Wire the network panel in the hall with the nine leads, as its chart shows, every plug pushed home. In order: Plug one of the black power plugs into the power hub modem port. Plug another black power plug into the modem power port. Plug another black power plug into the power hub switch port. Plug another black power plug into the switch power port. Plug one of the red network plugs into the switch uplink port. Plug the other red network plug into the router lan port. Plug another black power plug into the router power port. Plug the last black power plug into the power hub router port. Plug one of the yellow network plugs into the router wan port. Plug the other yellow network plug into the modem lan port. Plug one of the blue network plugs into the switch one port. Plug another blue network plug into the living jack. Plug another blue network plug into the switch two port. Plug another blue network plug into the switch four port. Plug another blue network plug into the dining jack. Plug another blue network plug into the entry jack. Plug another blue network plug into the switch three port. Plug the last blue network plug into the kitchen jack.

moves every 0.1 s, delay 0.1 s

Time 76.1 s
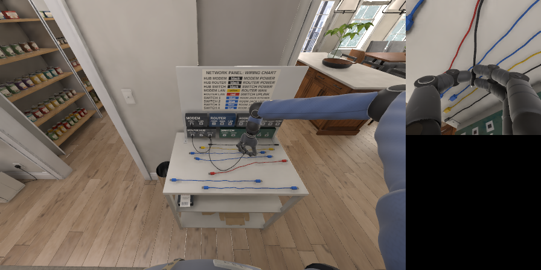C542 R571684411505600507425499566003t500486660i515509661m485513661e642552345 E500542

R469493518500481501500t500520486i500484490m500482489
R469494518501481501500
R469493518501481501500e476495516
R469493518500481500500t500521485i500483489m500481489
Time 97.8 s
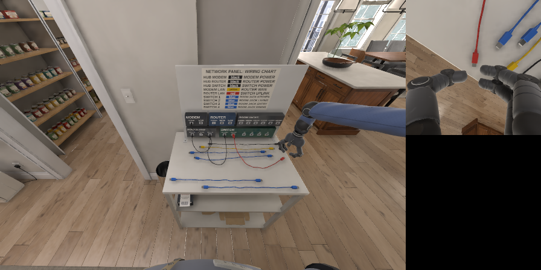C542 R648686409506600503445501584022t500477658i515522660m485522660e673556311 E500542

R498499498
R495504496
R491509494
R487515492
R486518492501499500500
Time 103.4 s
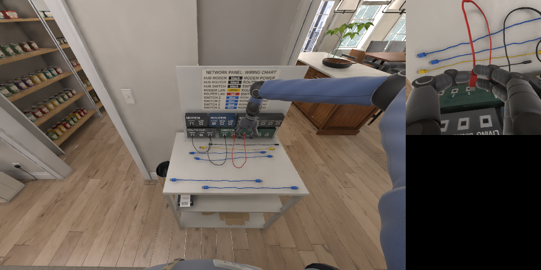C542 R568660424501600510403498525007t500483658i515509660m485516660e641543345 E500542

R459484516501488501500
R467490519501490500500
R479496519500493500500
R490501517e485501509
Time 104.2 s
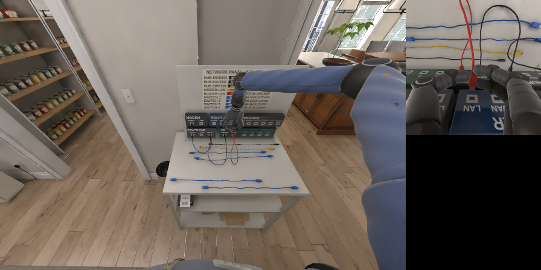C542 R549655436498600510400498505007t500483658i515509660m485516660e625539355 E500542

hold
hold
hold
hold
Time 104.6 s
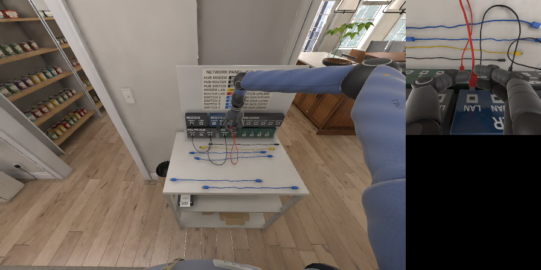C542 R549655436498600510400498505007t500483658i515509660m485516660e625539355 E500542

hold
R499497505498498500500
R499496512497497501500
R498497513498498500500
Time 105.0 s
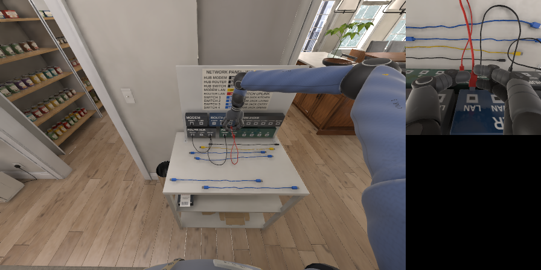C542 R549654438498600508400498503007t500483658i515509660m485516660e622539357 E500542

R499498511499499500500
R499498509
R499498507
R499498503
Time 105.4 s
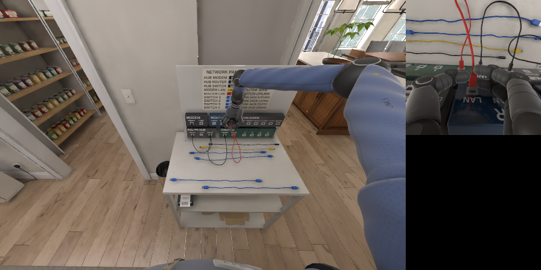C542 R549654443497600506400497501007t500483658i515509660m485516660e620540358 E500542

hold
hold
hold
hold
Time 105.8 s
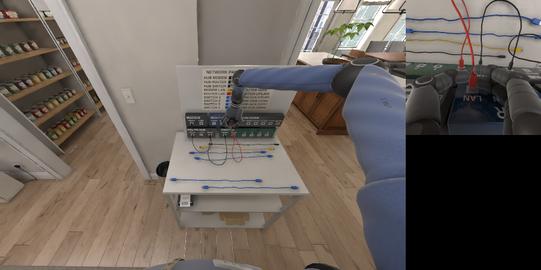C542 R549654443497600506400497501007t500483658i515509660m485516660e619540359 E500542

hold
hold
hold
R498498503
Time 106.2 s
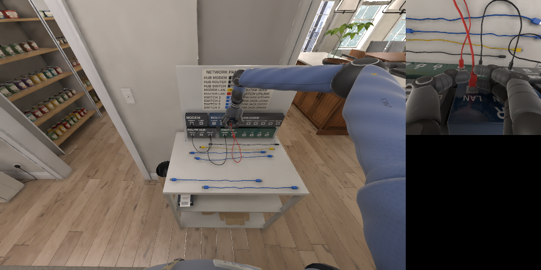C542 R549654443497600506400497501007t500483658i515509660m485516660e619540358 E500542

R498498504
hold
R499498502
R499498503500499499500
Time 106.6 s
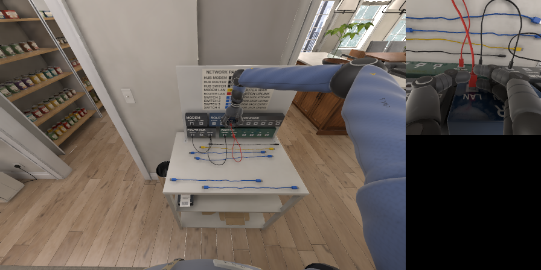C542 R549654444497600506400497501007t500483658i515509660m485516660e619540359 E500542

R499498504
R498498506
R498498507
R499498508500499500500
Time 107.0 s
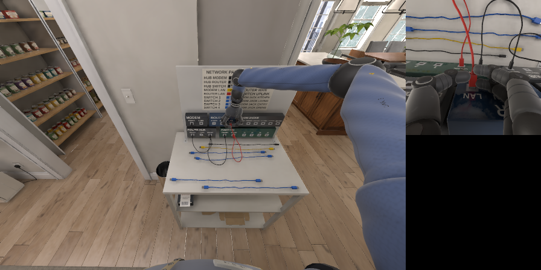C542 R549654445498600506400498500007t500483658i515509660m485515660e618540360 E500542

R499498509
R498499509
R498499507501499500500
hold
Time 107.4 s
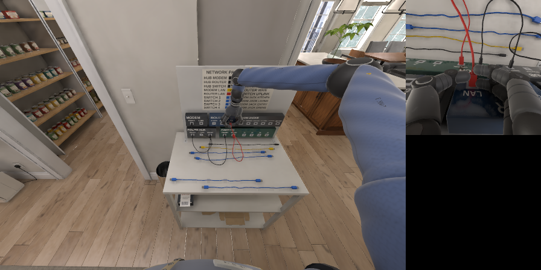C542 R549654447497600506400497499007t500483658i515509660m485515660e617540360 E500542

R499499507
hold
hold
hold
R499498502
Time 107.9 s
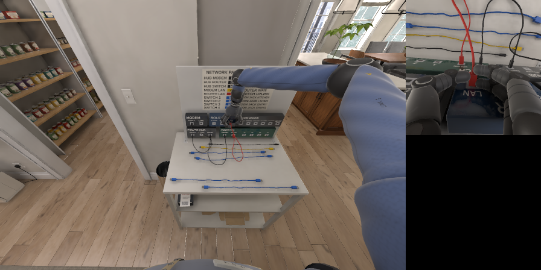C542 R549654447497600507400497498007t500483658i515509660m485515660e617540361 E500542

R499498497m500489495
R499499497t500509495i500494496m500492496
R499498497t500502498i500503499m500499498
Rt500497500i500509500m500504500
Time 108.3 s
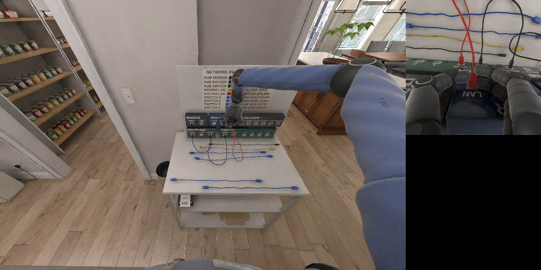C542 R549654445497600507400497499007t500483658i515510660m485515660e618540359 E500542

Rt500496500i500510500m500504500
Ri500509501m500503500
Ri500504501
Ri500501500
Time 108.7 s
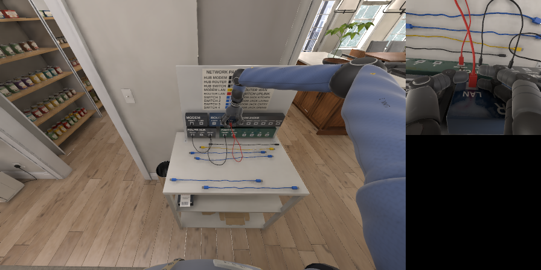C542 R549654445497600507400497499018t500479658i515520660m485519660e619540359 E500542

R499498498i500499500e496498502
R499493496t500501500e495487501
R499487492t500498500i500502500m500502500e500481497
R505487483i500502500e511487492
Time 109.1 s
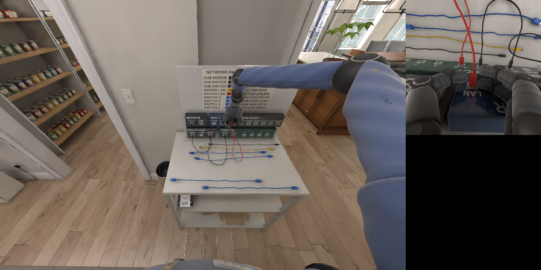C542 R549652443497600507400497498019t500479658i515520660m485520660e618534358 E500542

R514491479501500501500e523496487
R527501482505499503500e540506478
R539510486508498504500e551512470
R546516490509497505500e554516465
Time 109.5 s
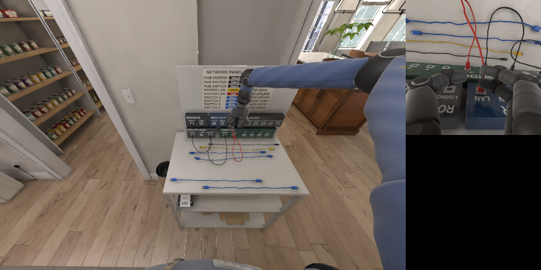C542 R561652437494599514400495497022t500477658i515521660m485522660e635534348 E500542

R545517494510497506500e552521463
R545518495510497506500e550521460
R545519495511497506500
R546519495511496506500
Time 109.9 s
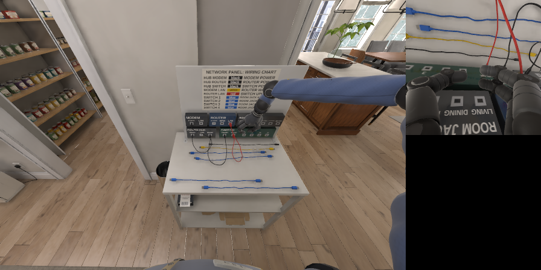C542 R577659436486596525401488492022t500477658i515521660m485522660e651539336 E500542

R546518495511496506500
R547519495511496506500e536522457
R546519495511496505500
R546519495511496506500
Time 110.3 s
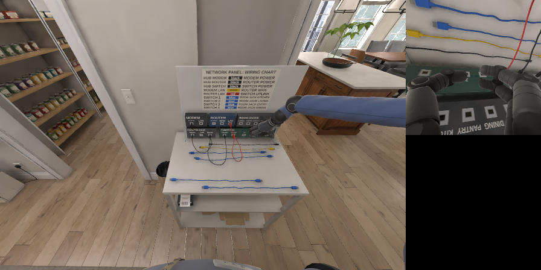C542 R600670434476589540403482483023t500476658i515521660m485522660e671551313 E500542

R546519495511495506500
R547518495511495506500
R547519495511495506500e517517468
R547519496511495506500e513516473
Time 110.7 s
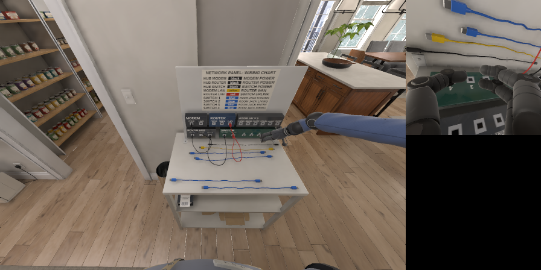C542 R620678433466579550407477473023t500476658i515521660m485522660e681559297 E500542

R545518497510495505500e509517479
R542519498510495505500e505518487
R537520501509496505500
R526519505507497503500
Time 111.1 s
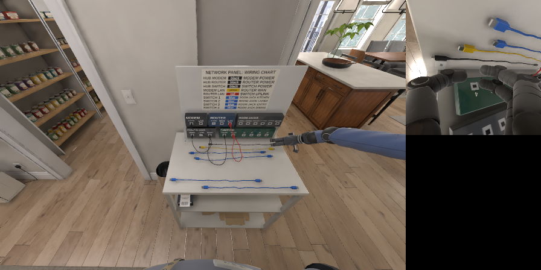C542 R638687433456569557411475463023t500476658i515522660m485522660e683565290 E500542

R513514508504499502500
R504507506502500501500
hold
hold
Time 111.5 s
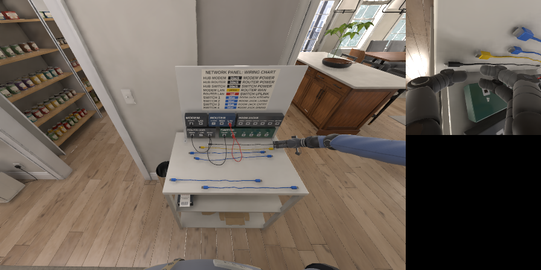C542 R642691435454566559412474460023t500476658i515521660m485522660e682568292 E500542

hold
R498501506502500500500
R497505515505500500500
R497509522506500501500
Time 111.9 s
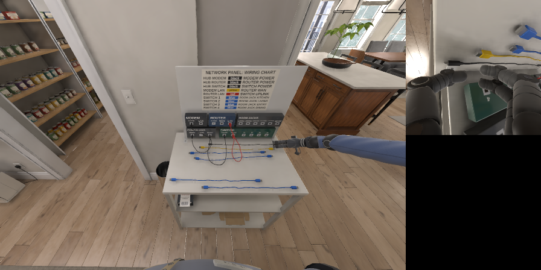C542 R641692439454564561412476459023t500476658i515521660m485522660e681570294 E500542

R497510526507500501500
R497508524506500501500
R499506517e487513521
R499506510e489510517
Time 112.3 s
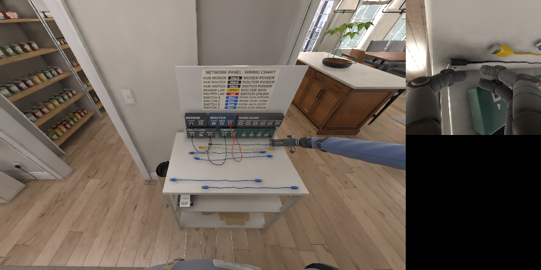C542 R641696449453559565413477457023t500476658i515522660m485522660e676576302 E500542

R499507506
R499507503
R499504500t500500501
R499503497
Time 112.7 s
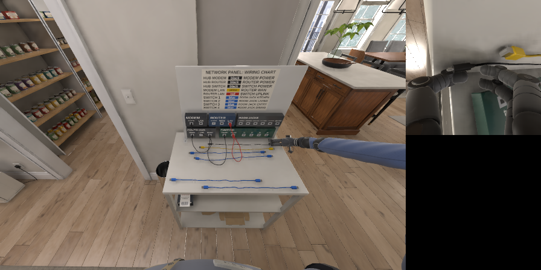C542 R641699451453559566412478458021t500478657i515522660m485522660e675578305 E500542

R498503493
R498503487t500498502
R498503482t500498502
R498502477
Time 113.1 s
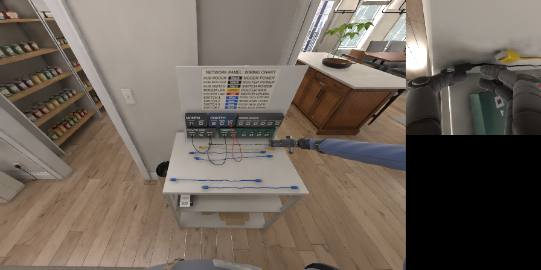C542 R641699447454559566412479457023t500476659i515522660m485522660e677578301 E500542

R498502474t500499501
R498502473
R499500475t500501500i500501501
R499494484t500501499
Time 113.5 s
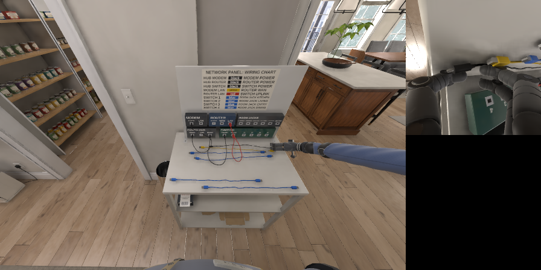C542 R641699438453559566412477458023t500476660i515521660m485522660e681576294 E500542

R499486495
R499478498500502499500
R499475494498505499500e507487488
R499479492496511499500e506488491
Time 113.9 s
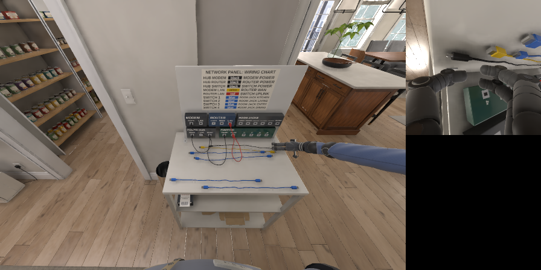C542 R641692435456560567410478462023t500477659i515522660m485522660e683571288 E500542

R499486494495515498500e504490493
R498490497494517497500
R500492497493518498500
R501491497493518498500
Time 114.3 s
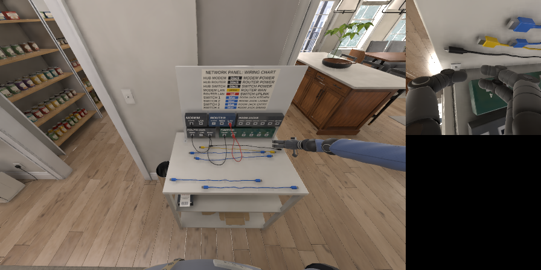C542 R642688434475567570403478487023t500477659i515522660m485522660e685568285 E500542

R502491497493518498500
R501491498493518499500
R501491499492518499500
R501491499492517499500
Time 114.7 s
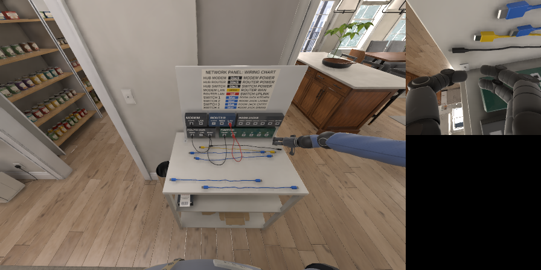C542 R643685433494574567404479515023t500477659i515522660m485522660e685566287 E500542

R501490499493518500500e491493521
R501491499493518500500e490493523
R500490500492518500500
R501490499492518501500
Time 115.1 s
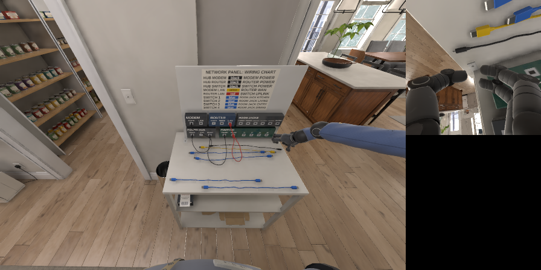C542 R645682433510581558411481542023t500477659i515522660m485522660e682563295 E500542

R501490500492518501500
R502490500492518502500
R501491500492518502500
R501491499492519503500
